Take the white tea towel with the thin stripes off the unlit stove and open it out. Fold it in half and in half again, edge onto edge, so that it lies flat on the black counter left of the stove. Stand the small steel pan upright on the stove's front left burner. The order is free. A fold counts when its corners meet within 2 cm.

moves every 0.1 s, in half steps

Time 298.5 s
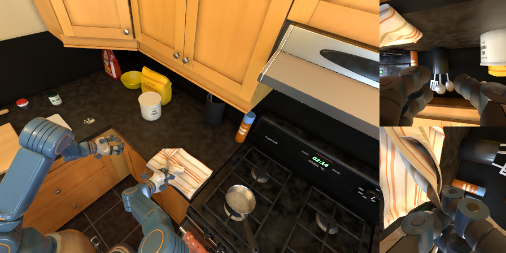C548 R485704351558540571511410542000t500503611i523501616m477495612e490635263 L417702392575538554442500581026t500525616i515476617m485476617e398615330

R485460520486480474500m507494496
R483460521485480472500
R482458524487482471500
R480458524487484471500m507497498e476476509
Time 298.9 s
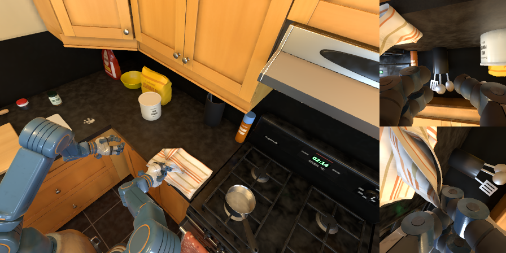C548 R482695356556536575485415551000t500503611i523501616m478493610e484628265 L417702392575538554442500581026t500525616i515476617m485476617e398615330

R479458527488484470500
R478460528488484470500
R476462529487484471500
R474460530487484471500
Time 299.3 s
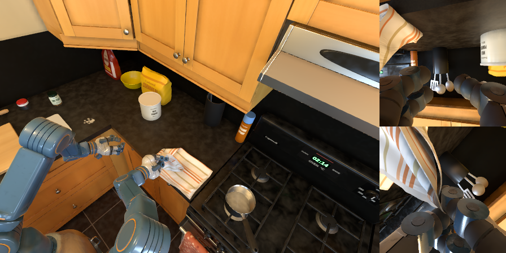C548 R477686363554530578460427556000t500503611i523501616m478493610e478623267 L417702392575538554442500581026t500525616i515476617m485476617e398614331

R474464530488484470500
R476466529488484470500
R476468529486484469500
R476468529488486468500e478490510
